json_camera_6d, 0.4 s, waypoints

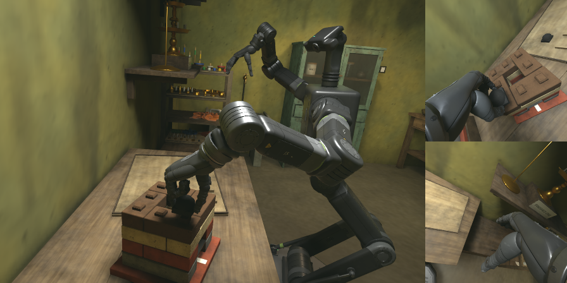R 133 -337 1339, -8 95 31, -97 -14 19, 96, tips 15 -12 123, 21 106 124, 4 106 125, -13 107 122, -28 104 102. L -59 136 589, -8 95 31, 95 17 -27, 24, tips 14 -20 124, 14 -73 125, 6 -45 63, -10 -43 56, -22 -42 51. Base. Camera 1324, 8 -95 -31
{"right": {"position": [0.133, -0.337, 1.339], "rotation": [-0.229, 0.286, -0.931, -0.970, -0.144, 0.195], "gripper": 0.096, "thumb": [0.015, -0.012, 0.123], "index": [0.021, 0.106, 0.124], "middle": [0.004, 0.106, 0.125], "ring": [-0.013, 0.107, 0.122], "little": [-0.028, 0.104, 0.102]}, "left": {"position": [-0.059, 0.136, 0.589], "rotation": [0.307, -0.275, 0.911, 0.948, 0.167, -0.269], "gripper": 0.024, "thumb": [0.014, -0.020, 0.124], "index": [0.014, -0.073, 0.125], "middle": [0.006, -0.045, 0.063], "ring": [-0.010, -0.043, 0.056], "little": [-0.022, -0.042, 0.051]}, "base": [0.000, 0.000, 0.000]}

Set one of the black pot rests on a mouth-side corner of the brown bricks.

{"right": {"position": [0.132, -0.337, 1.339], "rotation": [-0.229, 0.286, -0.930, -0.970, -0.143, 0.195], "gripper": 0.096, "thumb": [0.015, -0.012, 0.123], "index": [0.021, 0.106, 0.124], "middle": [0.004, 0.106, 0.125], "ring": [-0.013, 0.107, 0.122], "little": [-0.028, 0.104, 0.102]}, "left": {"position": [-0.062, 0.157, 0.598], "rotation": [0.312, -0.280, 0.908, 0.947, 0.172, -0.272], "gripper": 0.008, "thumb": [0.016, -0.045, 0.117], "index": [0.018, -0.047, 0.117], "middle": [0.006, -0.045, 0.063], "ring": [-0.010, -0.043, 0.056], "little": [-0.022, -0.042, 0.051]}, "base": [0.000, 0.000, 0.000]}
